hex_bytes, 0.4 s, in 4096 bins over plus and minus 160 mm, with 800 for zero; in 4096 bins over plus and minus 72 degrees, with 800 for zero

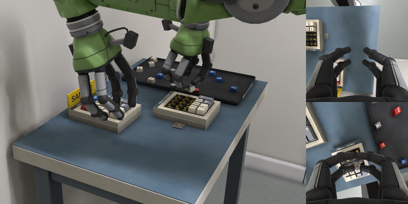R 81 389 882, -10 99 11, 70 -1 72, 0, tips 18 -10 127, 18 5 126, -18 14 131, -18 -13 131. L -59 350 685, 32 95 -4, -42 10 -90, 30, tips 18 23 146, 18 -23 147, -18 -23 147, -18 23 147. Base. Camera 452, 1 44 90, 100 -2 0

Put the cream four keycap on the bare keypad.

7095FE85683F801661FFF8008008008008008008008008008008008007FF806801800800800C42800800800800800800800800800800800800800800800
